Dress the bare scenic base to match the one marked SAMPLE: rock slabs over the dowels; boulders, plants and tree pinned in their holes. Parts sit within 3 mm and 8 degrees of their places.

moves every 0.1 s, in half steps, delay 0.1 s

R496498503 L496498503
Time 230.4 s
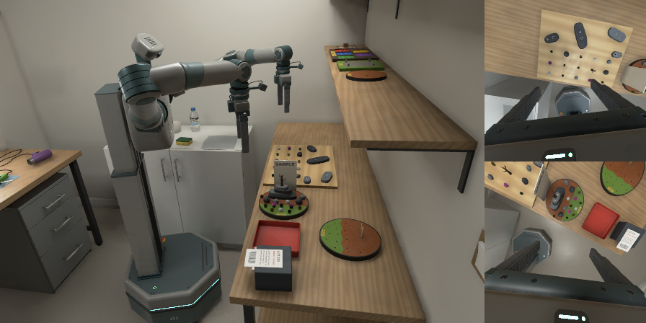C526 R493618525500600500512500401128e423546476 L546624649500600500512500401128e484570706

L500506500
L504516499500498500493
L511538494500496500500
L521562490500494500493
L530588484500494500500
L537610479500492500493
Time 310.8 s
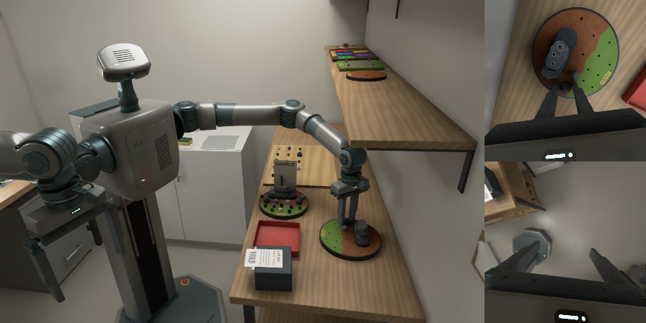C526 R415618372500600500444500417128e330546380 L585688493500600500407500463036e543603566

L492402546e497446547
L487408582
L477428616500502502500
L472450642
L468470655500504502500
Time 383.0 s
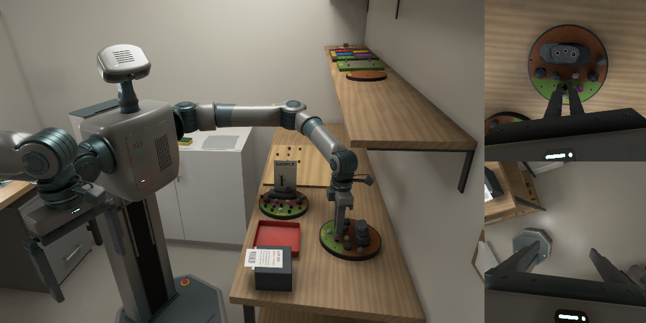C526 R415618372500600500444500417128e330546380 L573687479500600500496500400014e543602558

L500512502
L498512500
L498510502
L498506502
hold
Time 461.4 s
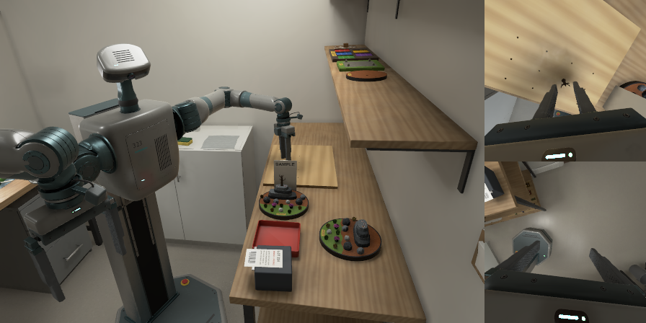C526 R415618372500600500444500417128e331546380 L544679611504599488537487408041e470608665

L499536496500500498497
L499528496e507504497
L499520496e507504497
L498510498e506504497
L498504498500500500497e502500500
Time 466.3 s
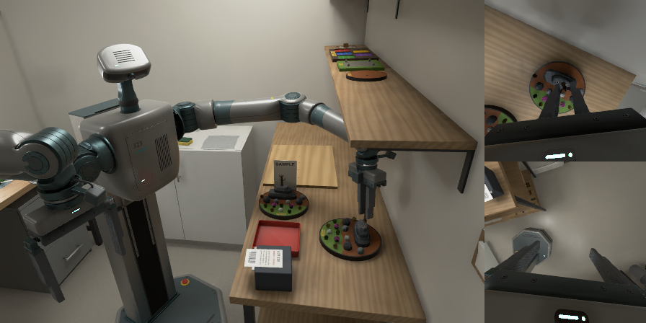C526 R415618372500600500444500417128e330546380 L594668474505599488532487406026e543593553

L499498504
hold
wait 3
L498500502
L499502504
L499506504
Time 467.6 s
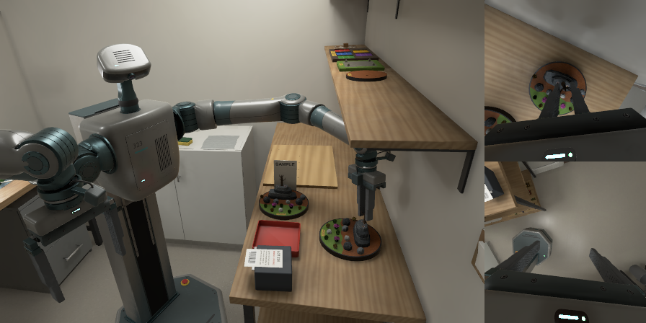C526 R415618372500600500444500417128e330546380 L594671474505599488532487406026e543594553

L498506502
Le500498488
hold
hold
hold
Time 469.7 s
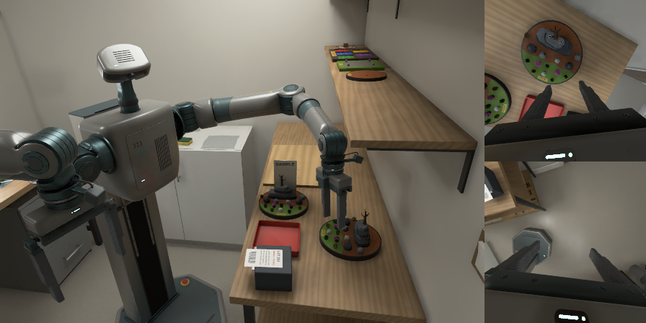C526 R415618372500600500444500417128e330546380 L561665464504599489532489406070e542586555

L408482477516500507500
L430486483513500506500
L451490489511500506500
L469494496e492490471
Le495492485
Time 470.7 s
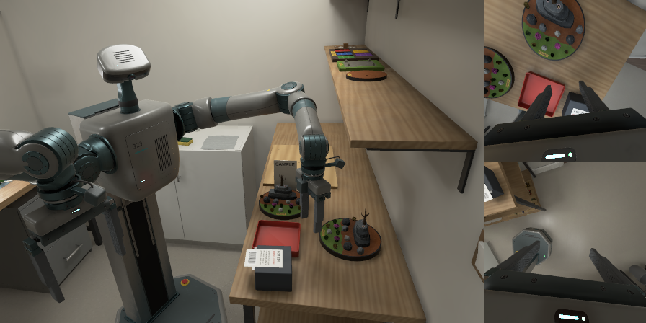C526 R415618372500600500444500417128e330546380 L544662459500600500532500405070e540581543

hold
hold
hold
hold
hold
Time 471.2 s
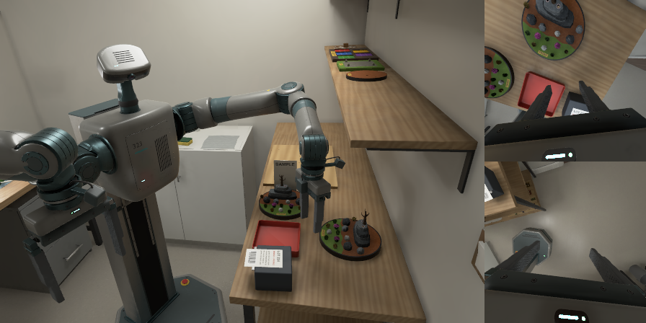C526 R415618371500600500444500417128e330546380 L544662459500600500532500405070e540581543

done
